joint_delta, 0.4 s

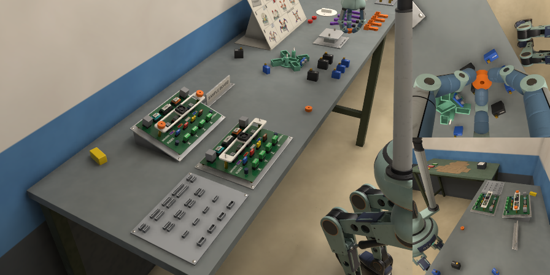R joints 32 8 92 5 70 -166, 390 -237 146, -1 -2 -100, -68 73 -1, 17, tips 0 -15 145, 15 9 146, -15 9 145. Torso joints 154. Base. Camera -500 1229 820, 64 -50 -59, -65 -76 -6

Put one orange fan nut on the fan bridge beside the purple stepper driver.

R371389612481493497485t500523486i470482477m530483477 B500500500
